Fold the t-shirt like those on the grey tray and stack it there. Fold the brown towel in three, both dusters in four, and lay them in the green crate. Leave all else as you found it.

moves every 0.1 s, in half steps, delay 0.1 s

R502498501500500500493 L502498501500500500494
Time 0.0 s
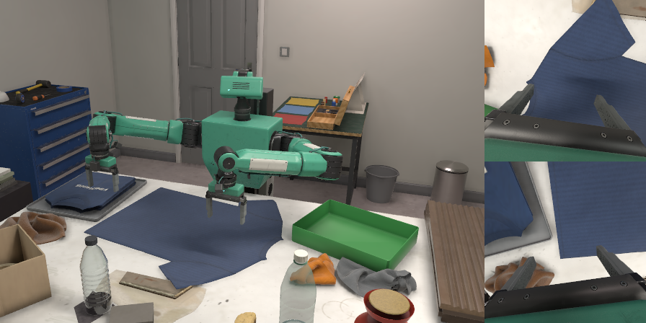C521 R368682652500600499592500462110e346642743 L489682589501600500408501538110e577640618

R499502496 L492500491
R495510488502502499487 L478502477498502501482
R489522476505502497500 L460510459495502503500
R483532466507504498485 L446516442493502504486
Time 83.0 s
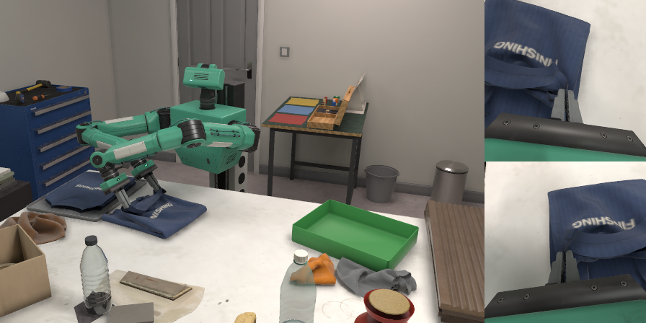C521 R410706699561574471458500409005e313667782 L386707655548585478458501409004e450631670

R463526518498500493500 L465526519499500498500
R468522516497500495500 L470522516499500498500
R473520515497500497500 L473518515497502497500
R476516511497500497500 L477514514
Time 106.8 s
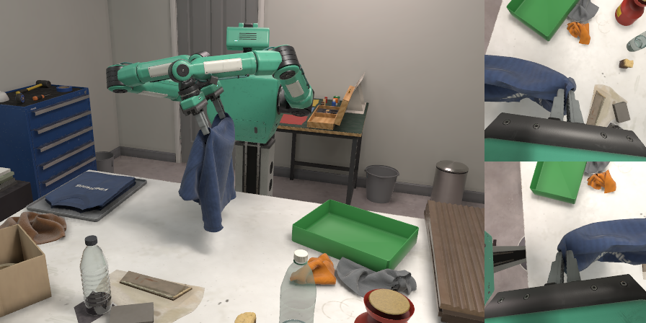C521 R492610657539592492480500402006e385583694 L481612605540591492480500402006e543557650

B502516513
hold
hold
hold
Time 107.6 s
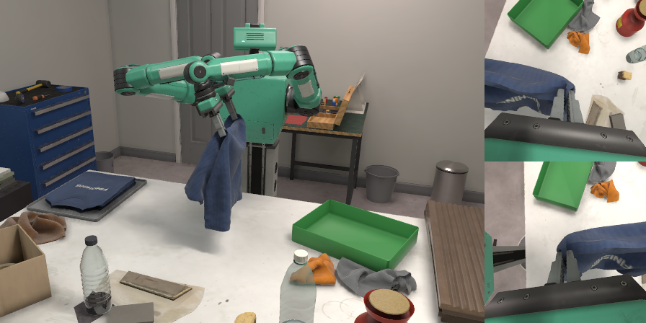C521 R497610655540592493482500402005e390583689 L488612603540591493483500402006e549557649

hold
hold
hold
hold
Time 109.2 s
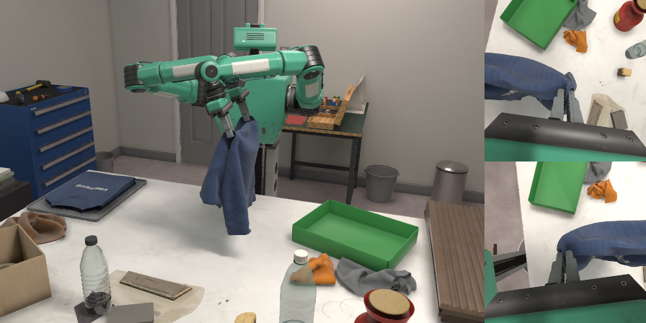C521 R510610650534594492474501403005e404577681 L495612600534593491474500403006e560556647

R544500486500508506500 L525498493503508505500
R542500485501508504500 L526498491503508505500
R540500485501508504500 L524500490502508507500
R539500487500510506500 L523500492502508507500
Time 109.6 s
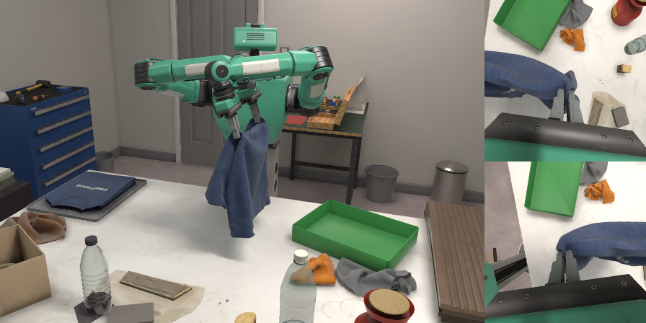C521 R520611646530595491468501405005e415574677 L500612598530595491468501405006e567557645

R539500487502510507500 L525500493501510504500
R537500488502508507500 L525500493501510504500
R533500489501508504500 L523500494502508507500
R530502490501510504500 L521500494502508507500
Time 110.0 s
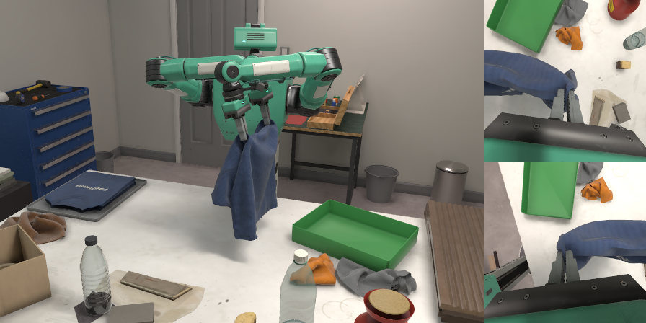C521 R528612642524597491462501408005e426571674 L506613595525596491462501408006e575558645

R530502490500510506500 L521500492502508507500
R528502492500508506500 L519502493501510504500
R525502493501508504500 L521502494501508504500e519504499
R523502492501508504500e537492496 L519502493503506505500
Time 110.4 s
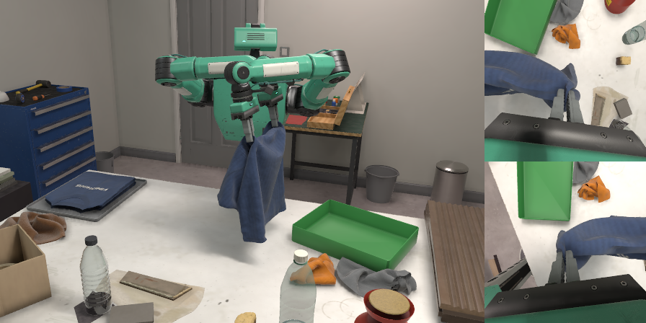C521 R535613640519598491455500411005e435570673 L511614593519598491455500411006e581558644

R521504494501504504500e533496495 L516504494501504504500
R519508493e527506493 L516508496501502502500
R516514494502500501500e523510492 L516512494501500502500
R516516494501500502500 L514514494
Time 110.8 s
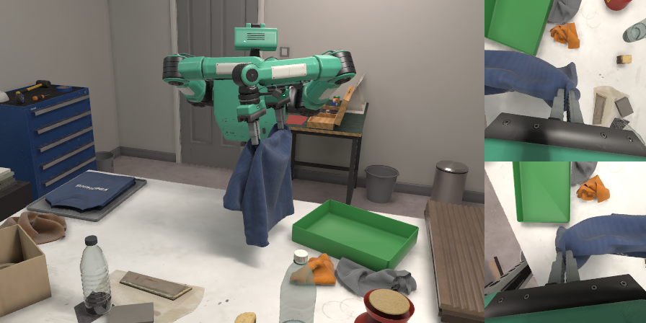C521 R539615638517598492454500411005e441569672 L515616591517598491454500411006e585560644

R514516496 L512516495
R511516497499500502500 L511516497501500502500
R509516497 L511516499
R509516497502500501500 L509516498
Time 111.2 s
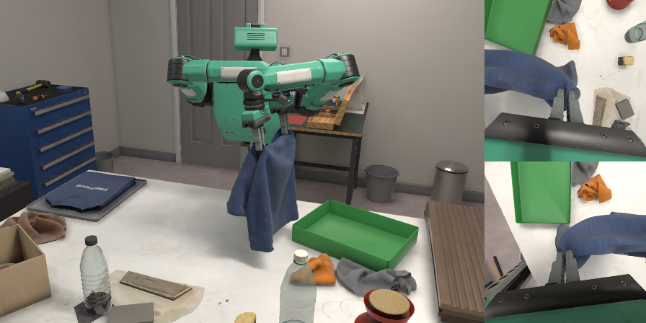C521 R542619636515599492454500411005e445571670 L518620590516598492454500411006e589562643

R506514500 L507514498499500502500
R504512501499500502500 L507512498
R502510501499500502500 L506510500
R502510501 L504508501502500501500
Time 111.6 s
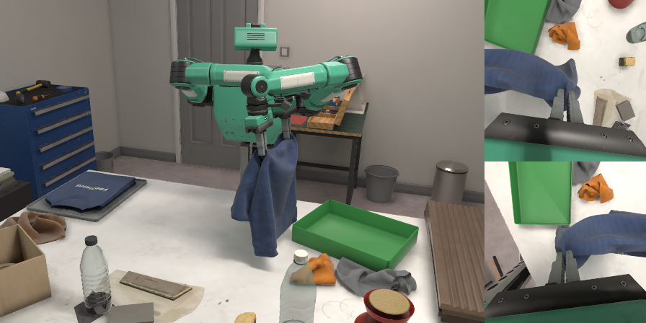C521 R544623635514599493454500411005e448573670 L520623589515599492454500411006e591564643

R502508501 L502506501
R500504500 L502504501
hold
hold
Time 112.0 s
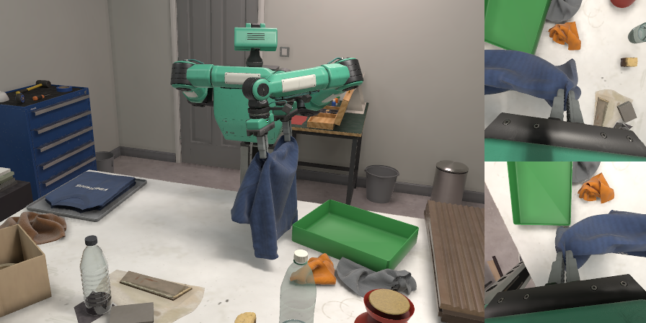C521 R544624635514599493454500411005e448573669 L520625588515599493454501411006e591565642

hold
hold
hold
R494496505 L495496503
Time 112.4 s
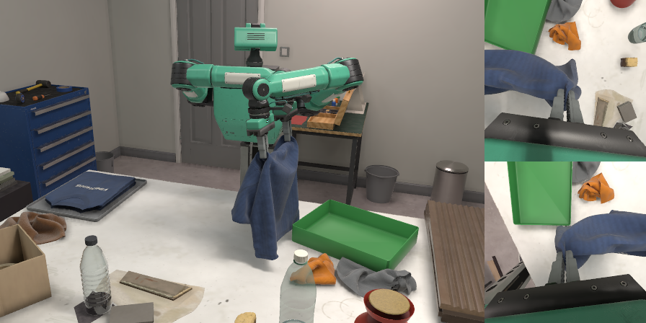C521 R544624635514599493454500411005e448573669 L520625588514599493454501411006e591565642

hold
hold
hold
hold
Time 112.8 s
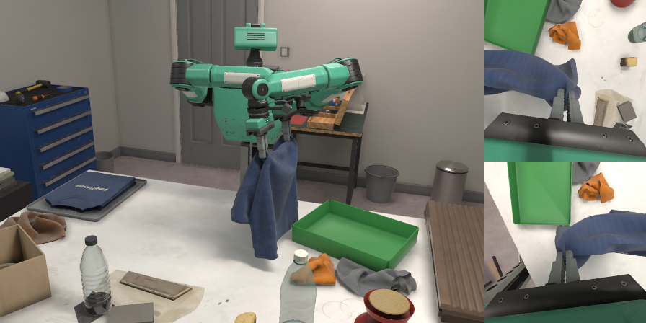C521 R544624635514599493454500411005e448573669 L520625588514599493454501411006e591565642

hold
hold
hold
hold
hold
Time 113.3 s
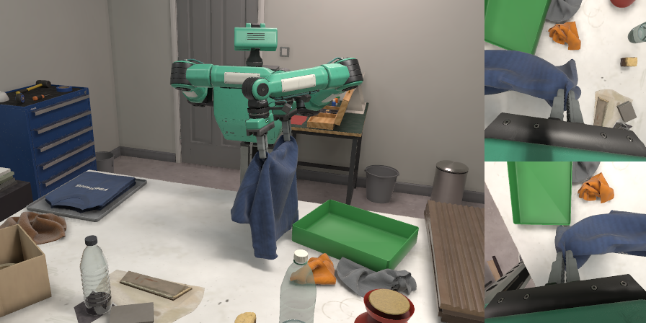C521 R544624635514599493454500411005e448573669 L520625588514599493454501411006e591565642

hold
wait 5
R497506503501502502500 L496504505
R494514505 L494514507499500502500
R492524506 L492524506
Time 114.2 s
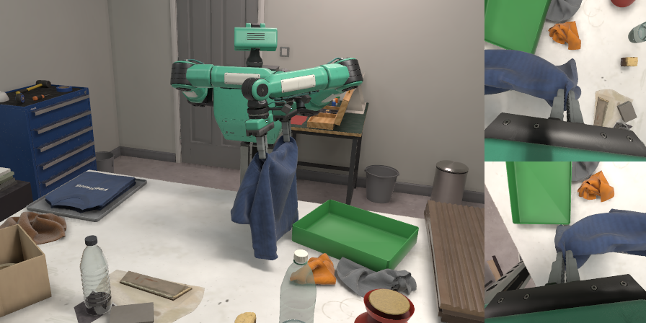C521 R544626635513599493453500412005e448574669 L519626589514599493454500411006e591566642

R489532509 L489532507
R482538511502500501500 L484538512501500502500
R477540514501500502500 L477538514
R469538520 L470538518
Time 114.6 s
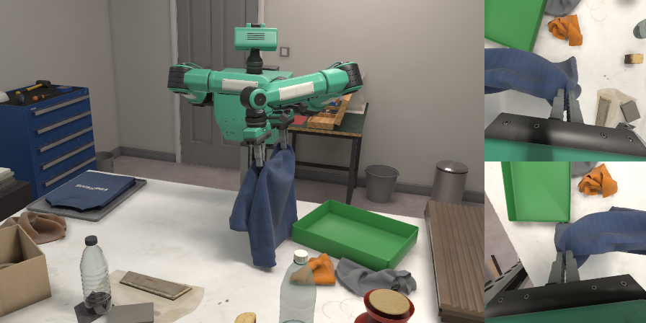C521 R540634637512599494454500411005e444577668 L516635590512599494454500411006e590569640

R461536524 L460538523
R452536527502500501500 L452536527501500502500e464512489
R447536530501500502500 L448536528
R450536529 L448536528
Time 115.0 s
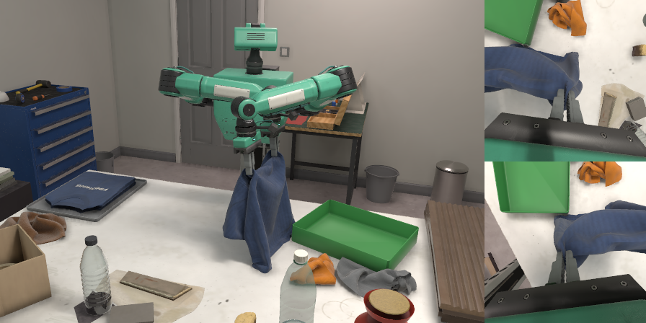C521 R531643642511599494454500411005e434580669 L506644595512599495454500411006e583572638

R452538527501500502500 L452538527
R454540528 L457538527501500502500
R457540527 L457540525
R457540525501500502500 L457540525
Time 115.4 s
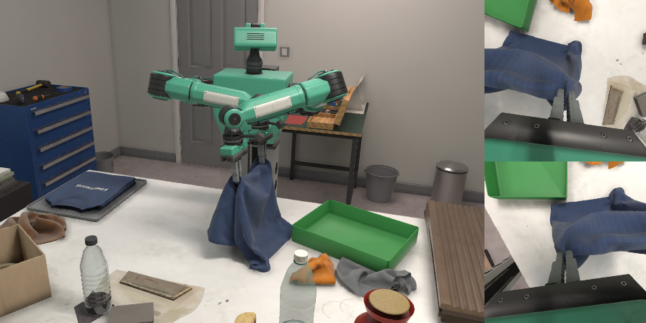C521 R521652647510599495454500411005e425584670 L496653600511599495454500411006e576576636

R457540525 L457540525499500502500
R459542525 L458542523
R460542523501500502500 L460542523501500502500
R460542523 L460542521
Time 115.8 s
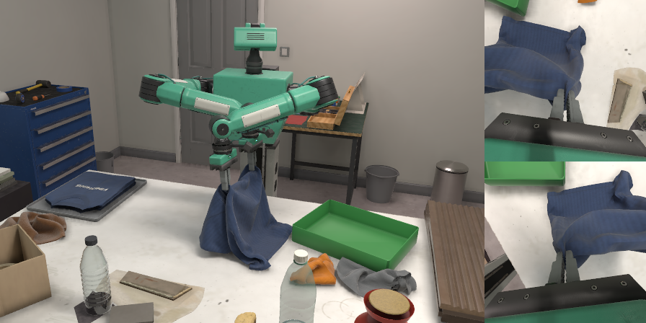C521 R510663653508600496454500411005e417588672 L486664606509599496454500411006e568581634

R460542521 L462542522501500502500e459526496
R460542521501500502500 L461542524e459524498
R461542524 L461542524499500502500
R461542524e469518512 L460542521
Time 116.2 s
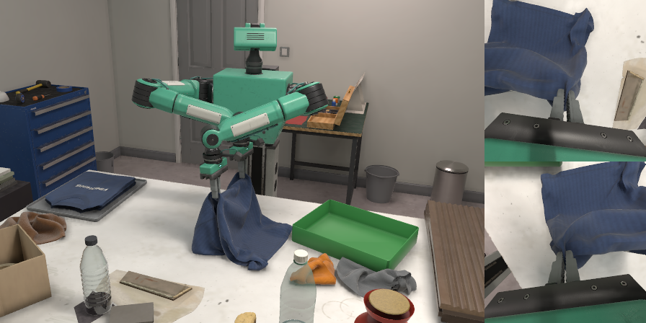C521 R502672657507600497454500411005e410593674 L478673610508600496454500411006e559586634

R461542524e469516514 L462542522501500502500
R460542523501500502500 L462542522
R460542521 L460542521501500502500
R461542524501502502500 L460542523
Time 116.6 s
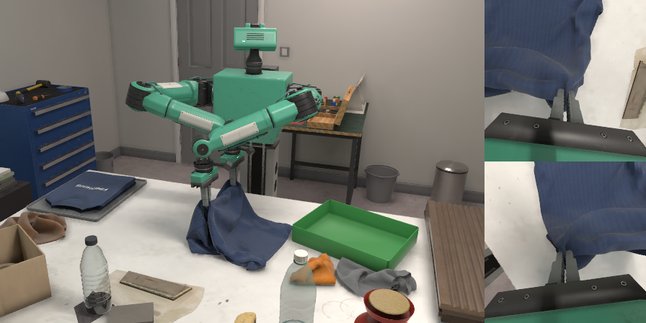C521 R493681661506600497454500411005e403596677 L469682614507600497454501411006e551593634

R461542526501502502500 L461542524499500504500
R460540523501500502500 L460540523501500504500
R460540523 L460540523
R460540523501500502500 L460542523
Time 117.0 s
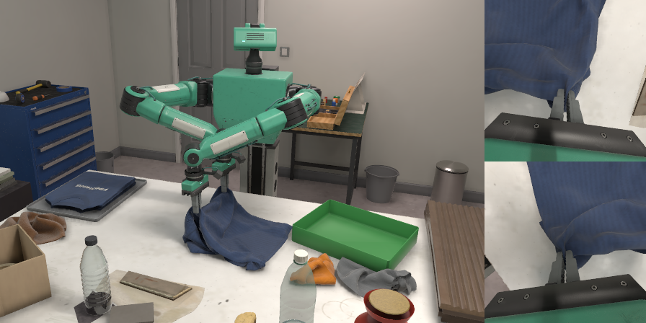C521 R484691666505600498454501411005e396602681 L460692619505600498454501411006e542601636

R459542525501500504500 L460540523499500502500
R461540524e474516517 L462540522501500504500
R462538522e475518520 L464540523
R465538521501500502500e476518518 L466538521
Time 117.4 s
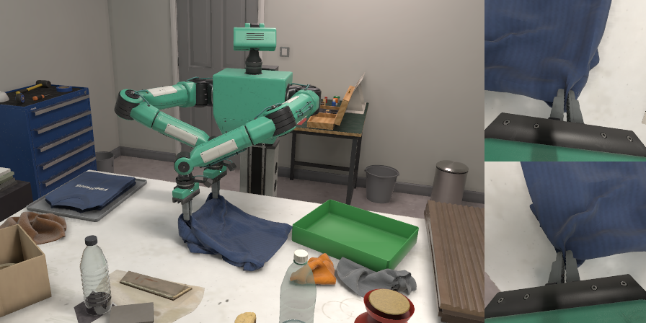C521 R474701671503600499454500411005e390606685 L450703624504600499454500411006e533608639

R466538521 L467536519501500502500
R471534519501500502500 L470532516
R474532517 L475532515
R479526515501500502500 L479528515499500504500
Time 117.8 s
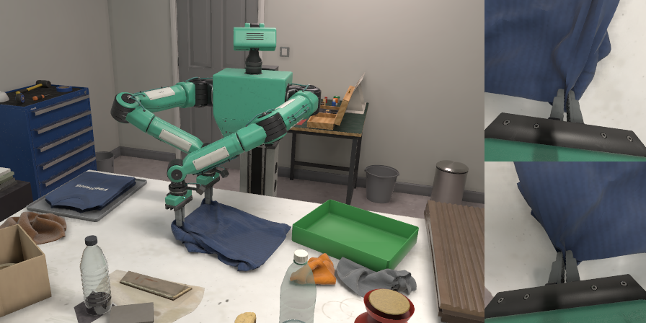C521 R468709675502600500454501411005e386610688 L444710627503600499454501411006e526615642

R482524511 L482524511501500504500
R486520511501502502500 L486520511
R489518509 L489516509
R492512506499500502500 L491512508499500502500
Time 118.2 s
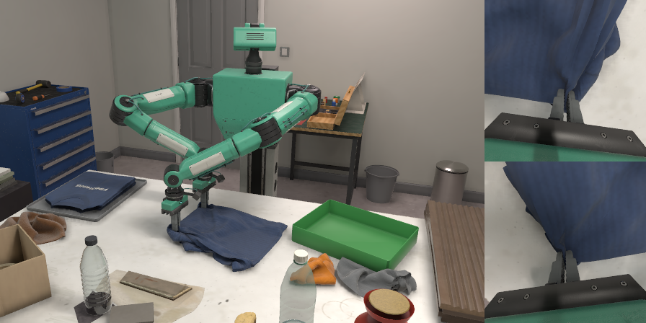C521 R464714677501600501453501411005e384613690 L440715629501600500454500411006e523620645

R494508507499500502511 L494508505501500502509
R502504509 L497504497
R509500513500500500516 L497500489500500500516
R510498516 L496496486
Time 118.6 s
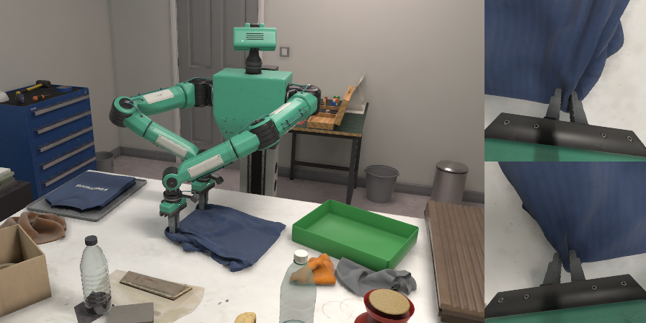C521 R464715679500600500454500411030e384614691 L439716628501600500454501411030e521622646

R509498517500500500515 L493496488500500500515
R509498517e508500494 L493498488
R510496516 L495498488
R508488509 L500488492
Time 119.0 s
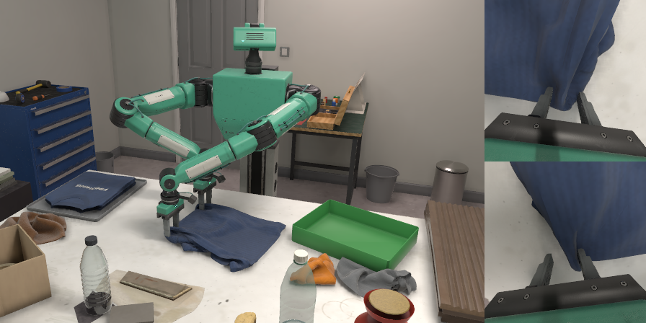C521 R465715682500600500454500411045e385615690 L437716625501600501454501411045e519624648

R505478504 L503476497
R506466500 L507464498
R512456495 L513454498
R521448492 L521446492
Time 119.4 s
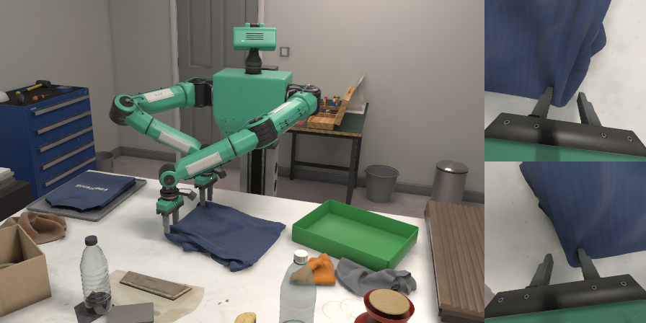C521 R467708682500600500454500411045e384611690 L438709624501600500454501411045e522619645

R529444486 L528442490
R542442477e533462474 L543442482e540454477
R552446472 L557444477
R560454468 L564452473
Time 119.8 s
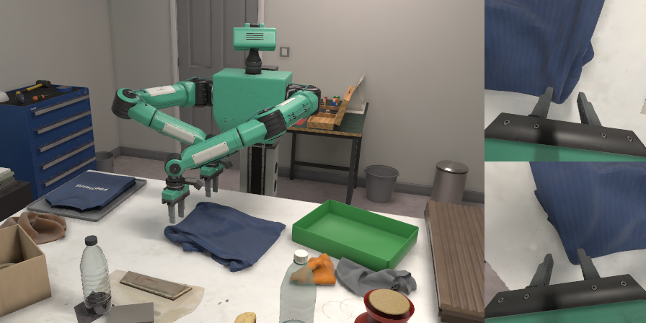C521 R475696677500600500454500411045e391603684 L446697620501600500454500411045e531608640

R562464466 L567462472
R564476467 L567474472500500500500
R562486466499500502497 L564484473
R565490465500500500497e560498466 L567490472
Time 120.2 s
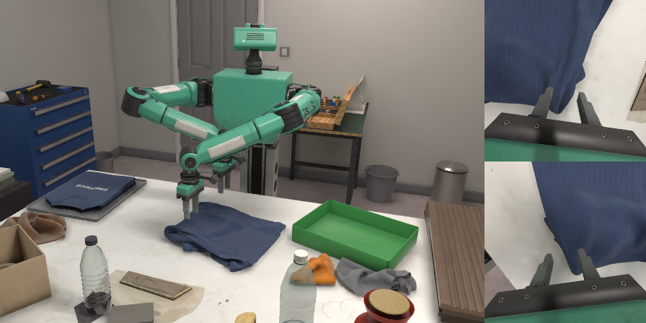C521 R489690669500600501454500411042e403601676 L461691614500600500454500411045e545602635

R567492464 L570490469
R570492462 L572492469
R569494464 L572494469500500500497
R562496466 L567494470e552494493
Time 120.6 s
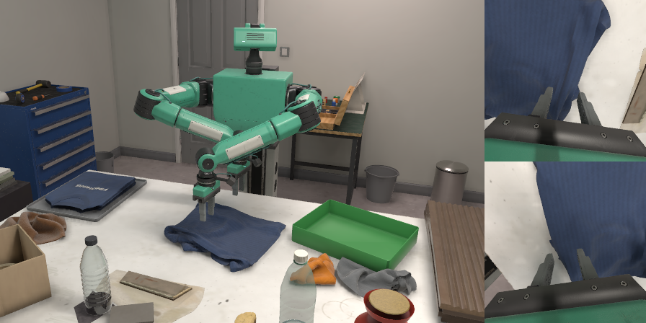C521 R504689661500600501454501411042e417602670 L476690606500600500454500411042e559600632

R555498471 L558496474e545492497
R542498477 L543496482
R529498486 L531498488
R514498494 L516498494
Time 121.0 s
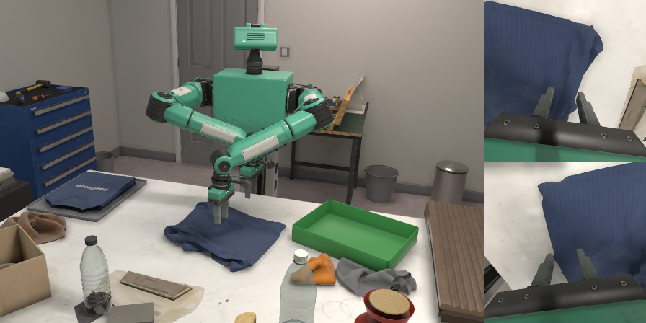C521 R514689655500600501454501411042e426603666 L486690601500600500454500411042e567598631

hold
hold
hold
R512502495 L510502495
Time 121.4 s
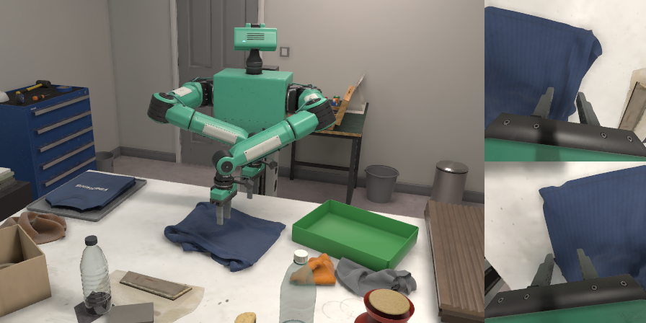C521 R514689655500600501454501411042e427604666 L487690601500600500454501411042e568598631

R529508488499500502497 L525508485500500500497
R545516482 L541514475
R554522479 L549520469
R554528479 L552528467
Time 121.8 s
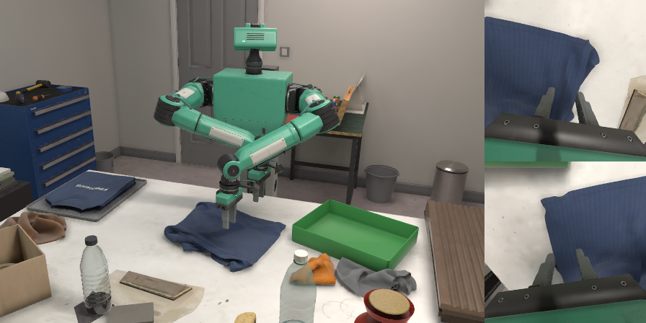C521 R523692651499600501454501411039e436607664 L495693596500600501454501411039e573601631

R550532480498500499496 L548532471498500499496
R545536482 L541536475
R538538484 L536538477
R531540486 L530540484
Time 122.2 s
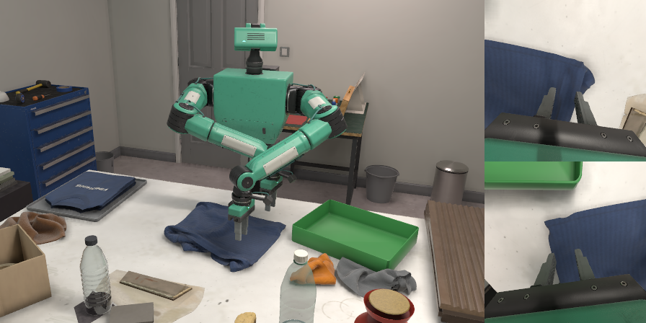C521 R534702646499600501453500411035e448614663 L506703589500600500454500411035e579606630

R526544491499500498497 L525542487500500500497
R521544494 L519542491
R516542496 L514544496
R509538498 L509540498e489522501
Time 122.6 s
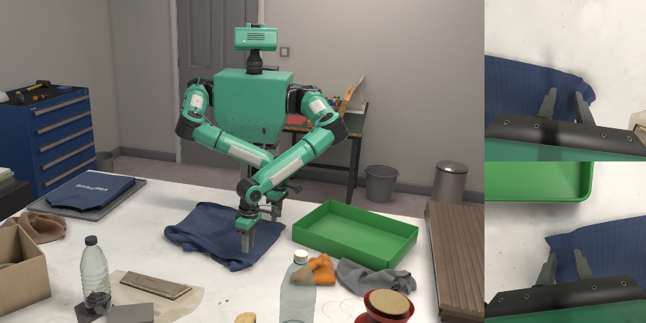C521 R539710644500600501453500412032e454621663 L510711587500600500454501411032e580613630

R504536501 L506536500e487522500
R502528501 L502526501
R499518502 L501518502
R499508502 L499508502
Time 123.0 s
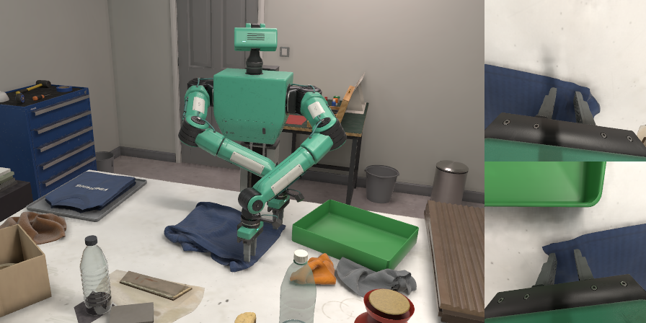C521 R540717644500600500454500411032e456626664 L511718586500600500454500411032e578616631

R499502502
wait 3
L499498502
R499502502 L499502502
R499504502 L499504504
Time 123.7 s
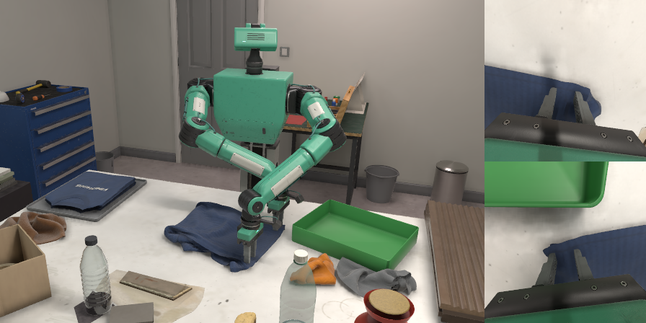C521 R540718643500600500453500411032e456626664 L511719586500600500454500411032e578616631

R499504504 L499504504
R499504504 L499504502
R499504502 L499504502
R498504501 L499504504
